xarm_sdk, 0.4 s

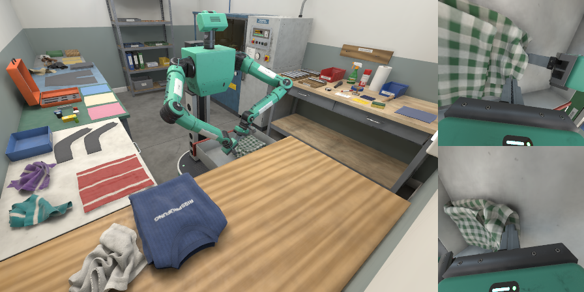R 463 -52 708, -3 54 -84, 0 -84 -54, 0. L 409 -6 749, -1 -47 -88, 0 -88 47, 2. Base. Camera 1293 -809 1555, -66 49 -58, 58 81 3
right.set_servo_cartesian([463.0, -52.1, 707.8, -147.3, 1.8, 0.8])
right.set_gripper_position(0)
left.set_servo_cartesian([409.5, -6.4, 749.1, 152.1, 0.3, -0.3])
left.set_gripper_position(15)
base.move(0.0, 0.0, 0.0)

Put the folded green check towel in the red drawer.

right.set_servo_cartesian([471.5, -52.5, 704.8, -146.9, 1.9, 1.2])
right.set_gripper_position(2)
left.set_servo_cartesian([398.5, -14.9, 740.5, 154.8, -0.1, -0.3])
left.set_gripper_position(0)
